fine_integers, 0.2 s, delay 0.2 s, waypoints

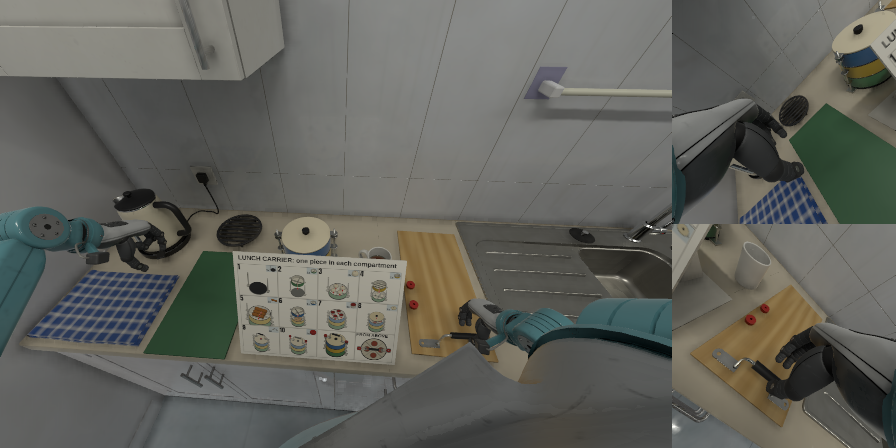R 164 -440 109, -8 5 -100, 87 -48 -10, 31, tips 15 24 125, 24 69 125, 6 70 125. L 609 208 262, 0 0 -100, -82 57 0, 30, tips 15 -16 124, 15 -78 125, 6 -44 74. Base. Head -26 45. Camera 98 -36 722, 64 -31 -70, -44 -90 0
16423,-43998,10942,-26272,-15626,730,3078,1534,2408,12483,2354,6947,12512,599,7025,12537,60906,20781,26160,14495,-27841,58,2994,1455,-1581,12418,1516,-7781,12492,646,-4368,7422,0,0,0,-4511,7818

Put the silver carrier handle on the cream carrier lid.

16423,-43998,10742,-26272,-15622,725,3092,1520,2421,12482,2357,6942,12514,692,7030,12533,60971,20718,26265,14496,-27842,62,3021,1474,-1638,12403,1514,-7862,12583,647,-4360,7426,37,69,-10,-4356,7818
